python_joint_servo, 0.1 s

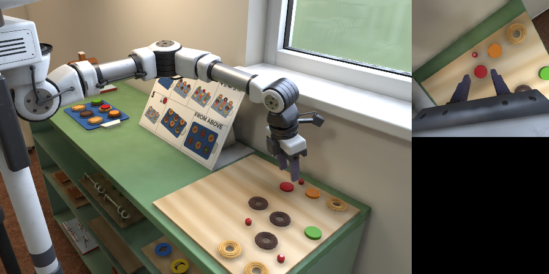R joints 10 95 95 86 97 80 114, 639 -480 69, 21 -11 -97, -50 -87 -1, 46. Torso joints 619. Camera -80 -787 560, 69 56 -46, 64 -77 0
arm.servo_j([0.167, 1.666, 1.655, 1.499, 1.695, 1.404, 1.981])
arm.gripper.move(0.046)
torso.move(0.619)

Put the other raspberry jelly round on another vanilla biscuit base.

arm.servo_j([0.166, 1.662, 1.658, 1.491, 1.702, 1.396, 1.987])
